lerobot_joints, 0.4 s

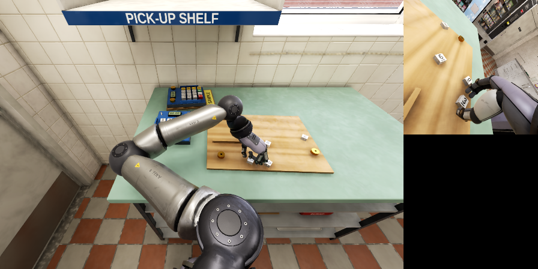R joints 85 8 -102 130 58 -78 49, 54 -440 32, 0 0 -100, -99 12 0, 31, tips 13 17 105, 20 61 105, 6 61 105, -9 34 55. Torso joints 585. Base. Head -67 45. Camera 82 -77 461, 28 -65 -70, -92 -39 0
{"j1.pos": 85.2, "j2.pos": 7.9, "j3.pos": -102.3, "j4.pos": 129.8, "j5.pos": 57.6, "j6.pos": -78.1, "j7.pos": 49.0, "grip.pos": 39, "thumb_x.pos": 12.8, "thumb_y.pos": 17.2, "thumb_z.pos": 104.5, "index_x.pos": 20.2, "index_y.pos": 61.5, "index_z.pos": 105.1, "middle_x.pos": 5.5, "middle_y.pos": 61.1, "middle_z.pos": 105.2, "ring_x.pos": -8.7, "ring_y.pos": 33.6, "ring_z.pos": 55.0, "t1.pos": 584.8, "forward.pos": 0.0, "left.pos": 0.0, "turn_left.pos": 0.0, "pan.pos": -66.9, "tilt.pos": 44.6}

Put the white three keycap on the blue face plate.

{"j1.pos": 84.5, "j2.pos": 7.8, "j3.pos": -101.7, "j4.pos": 130.0, "j5.pos": 58.6, "j6.pos": -78.2, "j7.pos": 48.9, "grip.pos": 40, "thumb_x.pos": 13.1, "thumb_y.pos": 17.2, "thumb_z.pos": 104.6, "index_x.pos": 20.3, "index_y.pos": 61.5, "index_z.pos": 105.1, "middle_x.pos": 5.6, "middle_y.pos": 61.5, "middle_z.pos": 105.9, "ring_x.pos": -8.8, "ring_y.pos": 33.6, "ring_z.pos": 55.1, "t1.pos": 582.1, "forward.pos": 0.0, "left.pos": 0.0, "turn_left.pos": 0.0, "pan.pos": -66.9, "tilt.pos": 44.6}
